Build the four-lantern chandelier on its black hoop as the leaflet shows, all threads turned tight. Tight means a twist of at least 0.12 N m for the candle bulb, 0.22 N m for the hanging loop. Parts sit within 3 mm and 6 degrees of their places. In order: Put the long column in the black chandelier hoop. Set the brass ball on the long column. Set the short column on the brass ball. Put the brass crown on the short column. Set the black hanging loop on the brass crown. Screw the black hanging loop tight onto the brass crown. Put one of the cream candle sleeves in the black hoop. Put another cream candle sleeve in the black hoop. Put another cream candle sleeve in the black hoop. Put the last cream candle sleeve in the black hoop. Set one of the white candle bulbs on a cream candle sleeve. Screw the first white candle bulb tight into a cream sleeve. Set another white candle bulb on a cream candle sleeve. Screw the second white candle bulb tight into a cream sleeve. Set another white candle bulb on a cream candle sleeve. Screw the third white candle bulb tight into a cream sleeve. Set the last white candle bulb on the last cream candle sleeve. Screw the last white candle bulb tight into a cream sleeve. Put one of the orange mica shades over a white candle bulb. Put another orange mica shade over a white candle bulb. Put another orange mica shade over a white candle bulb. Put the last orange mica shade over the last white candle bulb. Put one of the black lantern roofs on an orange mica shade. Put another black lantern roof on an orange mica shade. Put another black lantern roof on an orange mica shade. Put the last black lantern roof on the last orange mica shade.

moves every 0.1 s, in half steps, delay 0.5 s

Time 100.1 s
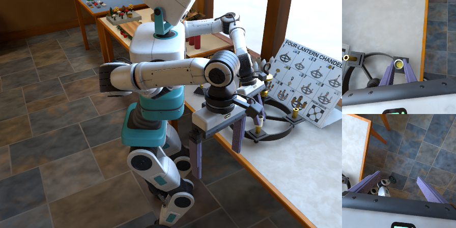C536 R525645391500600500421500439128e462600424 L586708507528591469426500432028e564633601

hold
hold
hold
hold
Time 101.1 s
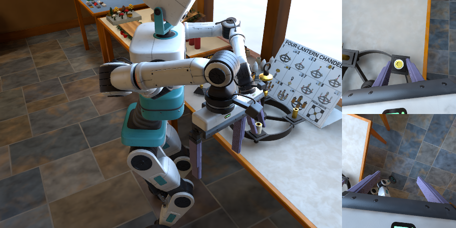C536 R525646391500600500421500439128e462600424 L586715507528591469426500432050e565636601

L478432572500486500500e485450564
L476436588497484499500e479452580
L477444605499480498500
L480452617500480500500
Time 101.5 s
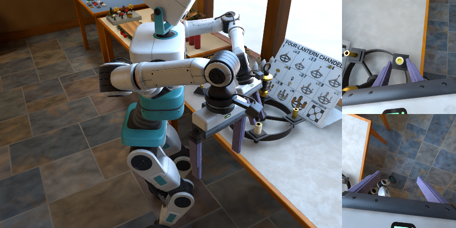C536 R525646391500600500421500439128e462600424 L583702512530590469429500430050e564628608

L484462624500480500500
L489470626500480500500
L493478629500480500500e435502609
L497482629502480499500e424506609
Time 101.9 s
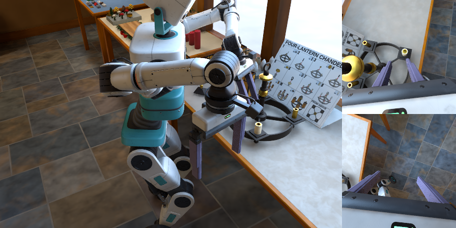C536 R525645391500600500421500439128e461600424 L578687529535589471437500423050e560618625

L500486632502480499500e414518605
L507488631501480497503
L512492633501482497500
L517494633502482499500
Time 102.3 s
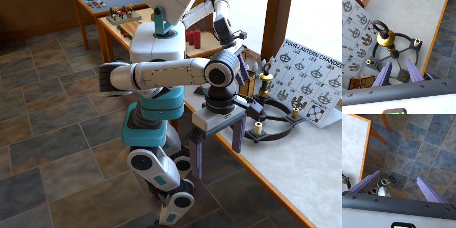C536 R525645391500600500421500439128e461600424 L575679555540588476449499414050e548617650

L520494631500482500500
L526496629499484498500
L530496629500484496500
L534496627502484495500
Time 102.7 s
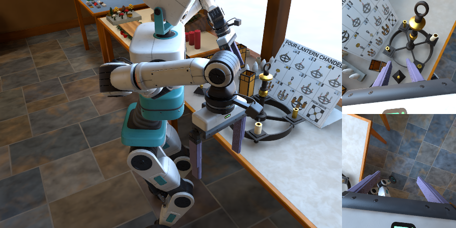C536 R525645391500600500421500439128e462600424 L575676583545587481462500408050e527624672

L537500626501484497500
L541502624501486497500
L543504623500486496500
L545508622501486493500
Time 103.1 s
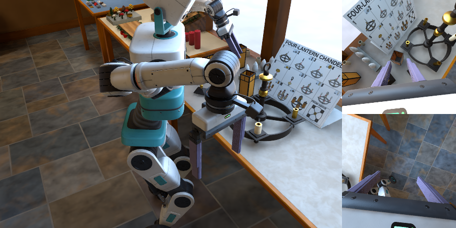C536 R525645391500600500421500439128e462600424 L580674612548586486473499404053e505635683

L545512622501488493500
L547516622502488495500
L547520619502488495500
L548528616501488493500
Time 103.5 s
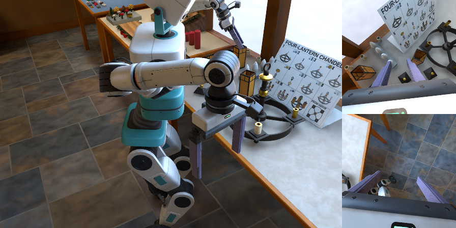C536 R525646391500600500421500439128e462600424 L588674639552585491484499401053e493640685

L546536615501490493500
L545542614501490493500
L543550610501490493500
L539560605500492491500
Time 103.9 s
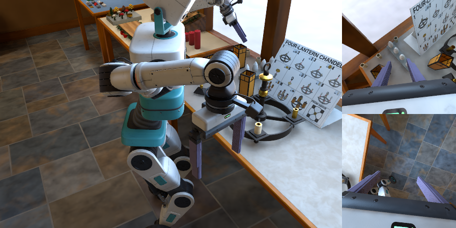C536 R525645391500600500421500439128e462600424 L598677666555583496493500400053e490641685

L534570599500492491500
L529578592503492492500e540500495
Re498496501 L522586582503494492500e545500493
L515588572501496493500e549508491
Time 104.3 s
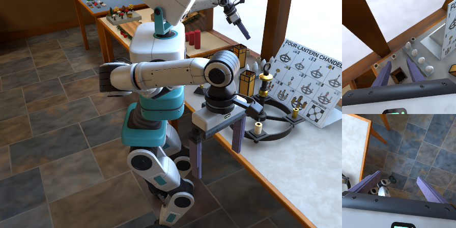C536 R525645391500600500421500439128e462600424 L608685691559581500500500400053e495641685

L511570554501496493500e542514490
L505554535
L502534519501498497500
L501522508
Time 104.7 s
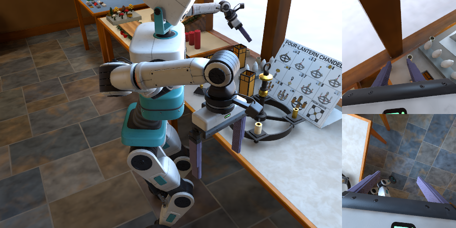C536 R525645391500600500421500439128e461600424 L614701712563577503505500400053e503641684

L502510504502500499500
hold
hold
hold
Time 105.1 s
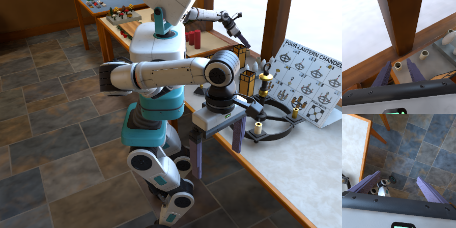C536 R525645391500600500421500439128e462600425 L616715723566575504507500400053e510644682

hold
L504516498
L506530499
L511540500
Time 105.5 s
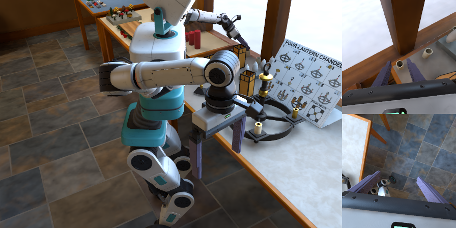C536 R525645391500600500421500439128e462600425 L616717724567574505507500400053e511644681

L512542501
L511538500
L509530500500500500460
L505518502500500500460
L503508501500500500460
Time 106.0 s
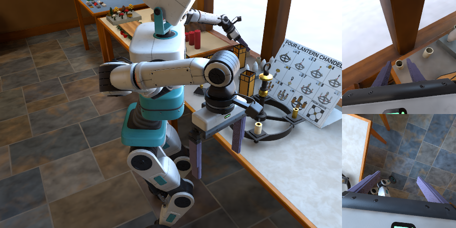C536 R525645391500600500421500439128e462600425 L617721724567575505507500400053e514647680

hold
L500500500500500500468
hold
hold
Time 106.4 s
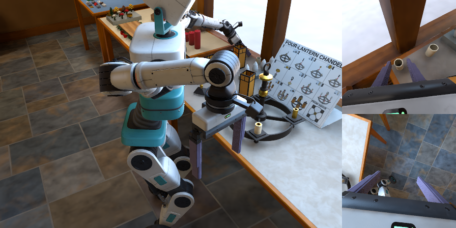C536 R525645391500600500421500439128e462600425 L619729724567575504506500400053e519651678

hold
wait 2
L499476498500502500500
L500452496500506500500
L502432486500512500500
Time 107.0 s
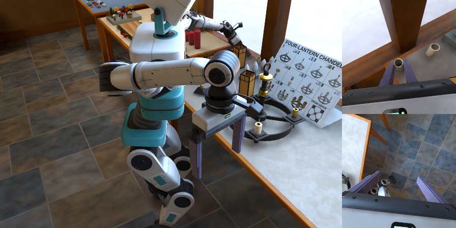C536 R525645391500600500421500439128e462600425 L619729724567574504507500400028e519652677

L506420469500520500500
L508410441500532500500
L509410414498540501500
L508420393498544501500
L506434379500546500500
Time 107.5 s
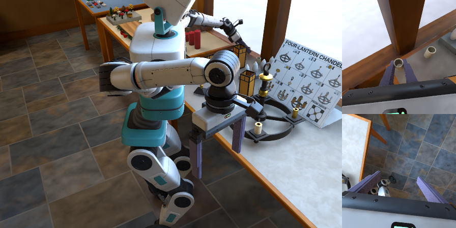C536 R525645391500600500421500439128e462600425 L619720723567574501502500400028e517647679

L500448370499546498500
L493456365497546499500e494486501
L486464363498544501500e497486499
L479468362498544501500e497488499
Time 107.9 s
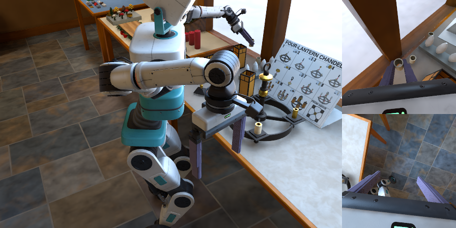C536 R525646391500600500421500439128e462600425 L621702705564575483475500403028e512641681

L469470365498544501500
L461472366498544501500
L453474368498542501500
L449476369498542501500
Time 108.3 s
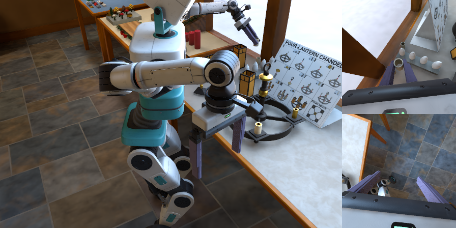C536 R525645391500600500421500439128e461600424 L620691677556575463444501417028e510638682

L445480374498542501500
L438484374498542501500
L435490376498540501500
L433494377498540501500
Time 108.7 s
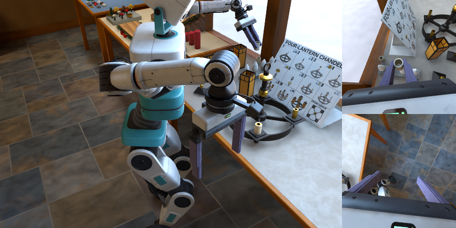C536 R525645391500600500421500439128e462600425 L612685648541575448421501439028e509637682

L431504378496540502500e530490489
L432512379499542503500e537486485
L435522382498540501500
L437534386498540501500
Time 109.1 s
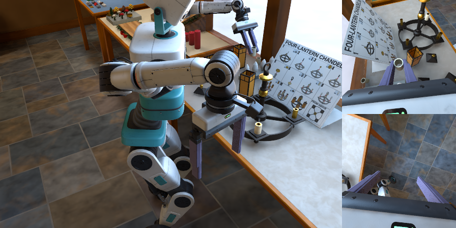C536 R525645391500600500421500439128e462600425 L599682621524575438406501465028e510637682

L441546389498540501500
L448554396498536501500
L460554413500530500500
L473548435499522498500e551504463
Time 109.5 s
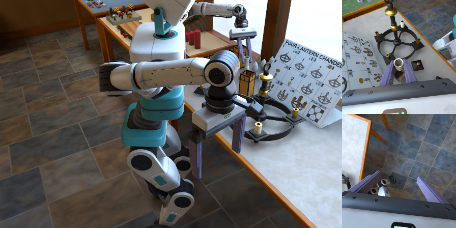C536 R525646391500600500421500439128e462600425 L584684594503575434400500495028e518635679

L484532461499514498500e531504477
L494518481500508500500e517506488
L498508495
L499502498
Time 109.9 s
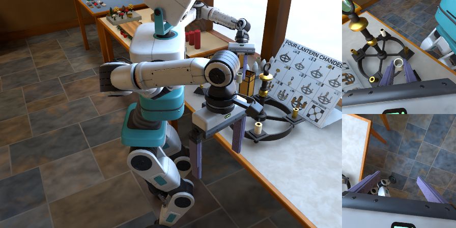C536 R525646391500600500421500439128e462600425 L573695572484575435403499523028e532637671

L500500500
hold
L499500498
L488500483
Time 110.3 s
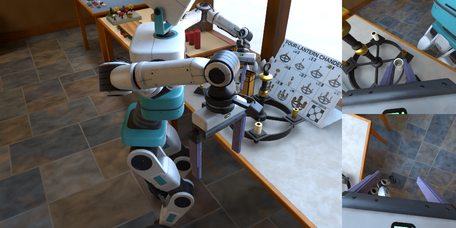C536 R525645391500600500421500439128e461600425 L570700566480575436405500530028e537638667

L474500468
L460500450
L453502440
L463508453497500499500
L479512474
L489512490
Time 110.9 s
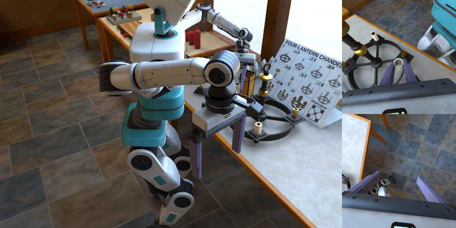C536 R525645391500600500421500439128e462600425 L569700564480575436405500530028e538637666

L497512497
L500512500
L503512501
Le503492497
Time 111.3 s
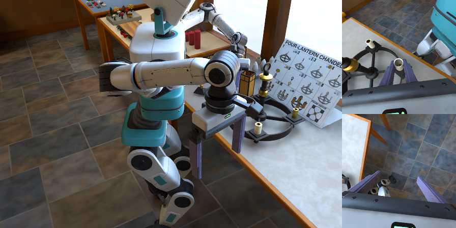C536 R525646391500600500421500439128e462600425 L560701553480574436405500530028e542637663

L500502500
hold
hold
L500520500
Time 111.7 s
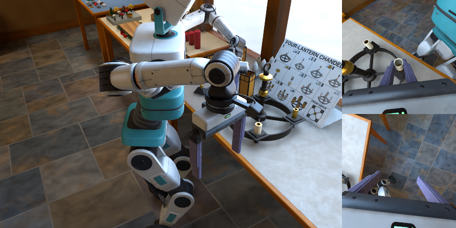C536 R525646391500600500421500439128e462600425 L559704552480574436405500530028e542639663

L500540500
L500546500
L500540500500500500522
L500526500
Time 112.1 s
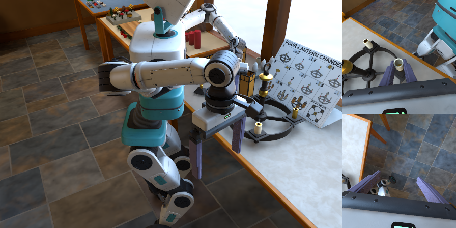C536 R525646391500600500421500439128e461600424 L559705552480574436405500530028e542637662

L500510500
hold
L500500500
hold
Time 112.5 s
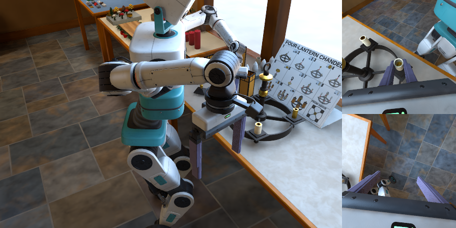C536 R525645391500600500421500439128e461600424 L559712552480574436405500530028e543642661

hold
hold
hold
L502482510
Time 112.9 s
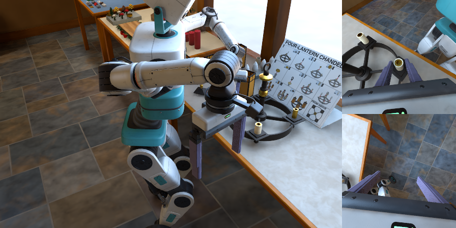C536 R525645391500600500421500439128e461600424 L559715552480574436405500530050e544642661

L505466522502496499500
L507460541504484500500
L508460560506470499500
L506460590508458499500
L502460616511452500500
L499462628512452501500
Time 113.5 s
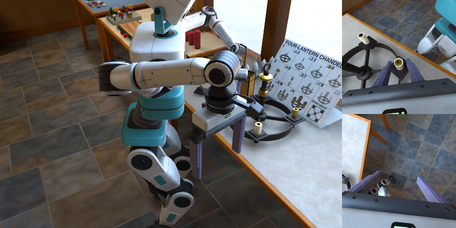C536 R525646391500600500421500439128e461600424 L560711555481574436404500529050e542640663

L496466631512452503500
L495470634512452503500
L494470637513452505500e363544514
L492470638511452506500e383552498
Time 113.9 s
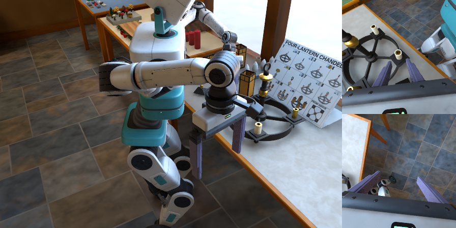C536 R525646391500600500421500439128e461600424 L561702574501578438400500500050e521636678

L492472638510450508500e399546491
L491472640510450508500e421534485
L489472639511450510500e439526486
L486474629511452510500e455518488
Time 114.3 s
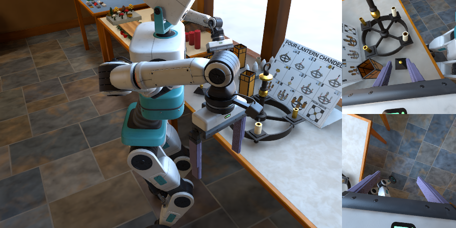C536 R525646391500600500421500439128e461600424 L560695603521583448407500464050e488643685

L489476615509458509500e472508491
L492482585505470506500e487504495
L495488553504480505500
L498494525
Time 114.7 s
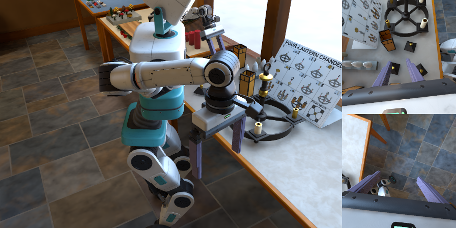C536 R525646391500600500421500439128e462600424 L558688632533587464427499432050e469652682

hold
hold
hold
B496500495
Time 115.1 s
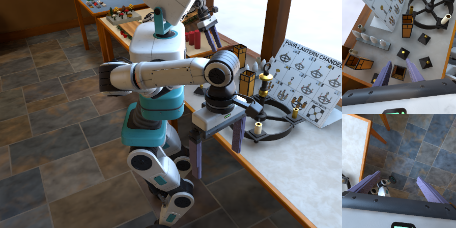C536 R525646391500600500421500439128e462600425 L556684651536590476446499416050e465654681

B487500481
R496500500 B476501463
L497498497 B467502450
R493498499 L499498498 B464502445
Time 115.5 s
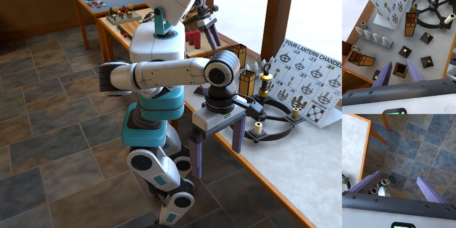C536 R525645391500600500421500439128e462600425 L556684652536590477447500415050e465654681

B467501449
B475501462
R504502500 B488500481
R507500501 L501502502 B499500490
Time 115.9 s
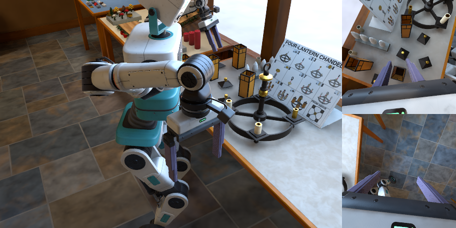C536 R500646387500600500415500447128e440600427 L557684644533591474438500421050e469653682

R509502500 B506500483
B510500466
R497500499 B513500451
R497500499 L502500499 B516499440
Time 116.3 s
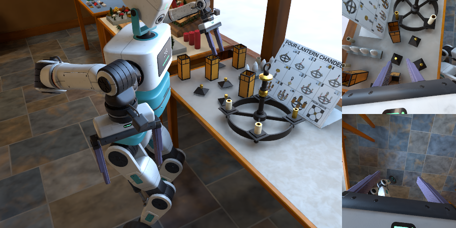C536 R469645386501600500410501457128e415600433 L556684634530590470430500429050e474653682

L504500498 B517499434
R499500498 L501500497 B517499432
B516499435
B515499442
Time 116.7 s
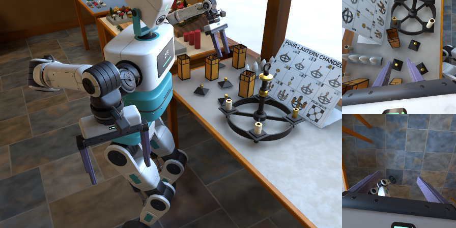C536 R458646384500600500406500466128e408600436 L567684624527590467423500436050e489653679

B512499453
B509499467
R501500502 L499500503 B504500483
hold
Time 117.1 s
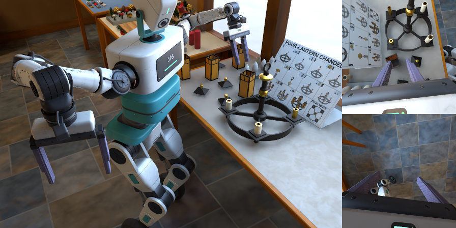C536 R431645384500600500401500485128e393600445 L587684596520591463412500453050e522653666

R503498501 L500500504
hold
hold
hold
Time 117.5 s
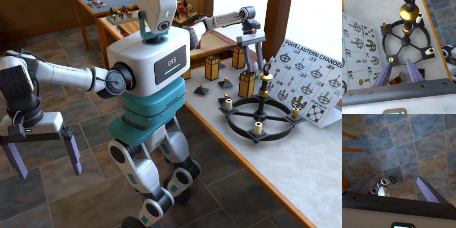C536 R418646386500600500400500496128e386600450 L595684580516591461407500462050e537653657

hold
L511506519500492500503
L523510540500484500500
L532512571502478499500
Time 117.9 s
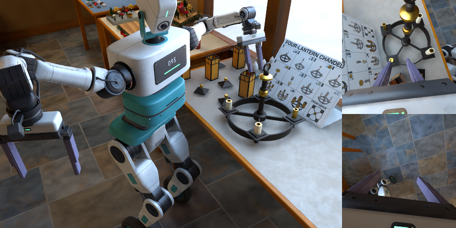C536 R418645386500600500400500496128e386600450 L595684581516591461408500462050e537653657

L538512599503472501500e465516505
L540508616503472503500e467518504
L542504621503474501500e477504504
L547502623503476501500e488496503
L554500623505476502500e503494501
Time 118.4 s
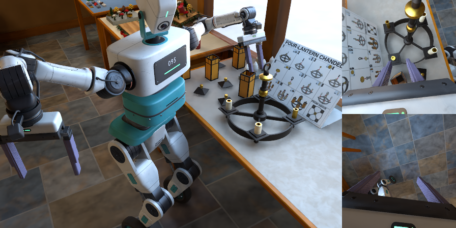C536 R418645386500600500400500496128e386600450 L598685587519591462411500455050e532654658

L564500616505476502500e525486497
L574504609503476501500e533482496
L583514601502474499500e547480492
L590528591504470498500e550480488
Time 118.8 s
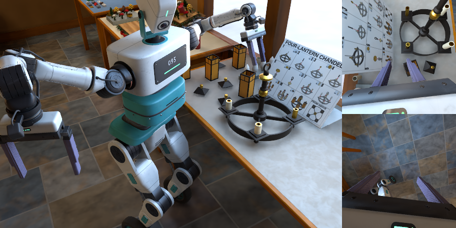C536 R418646386500600500400500496128e386600450 L607687612525591468422499438053e527656659

L594548576504466498500e552482485
L593566563501462497500e549488482
L584580545500460496500
L575584530501462493500
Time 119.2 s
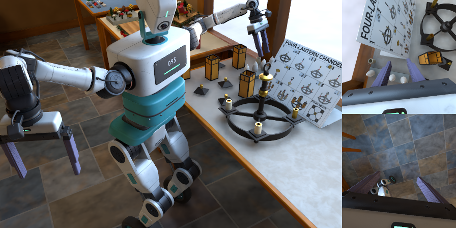C536 R418645386500600500400500496128e386600450 L621688637528592473434499425053e534653658

L558578517501466493500
L545566508501472493500
L530546504500480496500
L518528501501488497500
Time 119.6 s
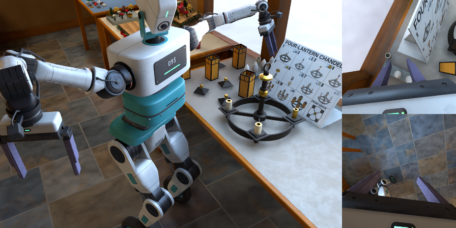C536 R418645386500600500400500496128e386600450 L641699653534592481455498410053e546649654

L508512499
hold
hold
hold
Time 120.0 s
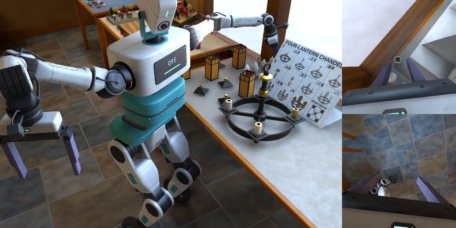C536 R418645386500600500400500496128e386600450 L652715657540591490477500403053e551648652

L504516498
L508530499
L510540498
L509542496
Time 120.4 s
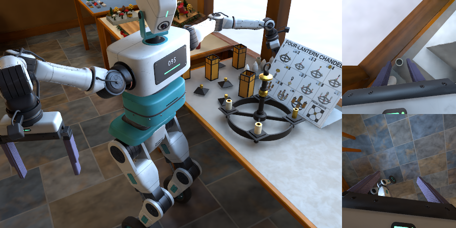C536 R418645386500600500400500496128e386600450 L653718657541591492481500402053e552647651

L505536498
L504528500500500500460
L503516501500500500460
L502506499500500500460
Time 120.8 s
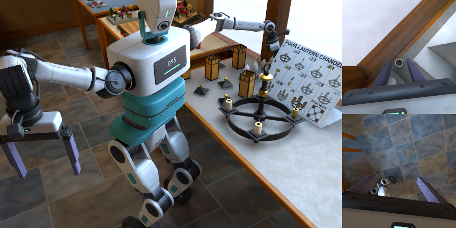C536 R418645386500600500400500496128e386600450 L655723656541591492481500402053e554647650

hold
L500500500500500500460
L500500500500500500472
hold
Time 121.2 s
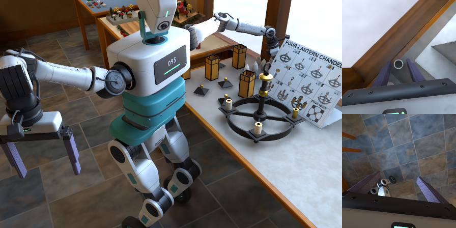C536 R418645386500600500400500496128e386600450 L656730656541591492481500402053e558646648

hold
L500478500
L497454499500504500500
L483436497500510500500
L470426492500514500500
L450420487498518501500
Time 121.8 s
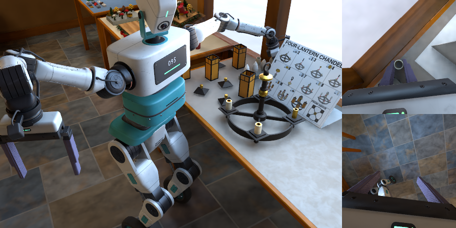C536 R418645386500600500400500496128e386600450 L656730656541591492481500402028e558646648

L429422479498524501500
L411430468500528500500
L399438456500532500500
L397448437499536503500e425516519
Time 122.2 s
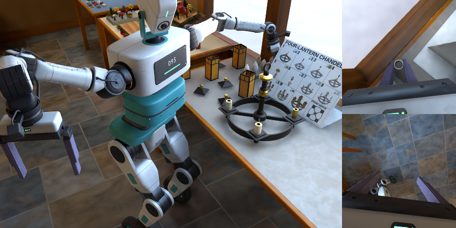C536 R418645386500600500400500496128e386600450 L654719655541591490476500403028e551647652

L404460419497538503500e441516511
L424472401497538503500e463510506
L444484387499536503500e486504502
L470492375499534503500e521494497
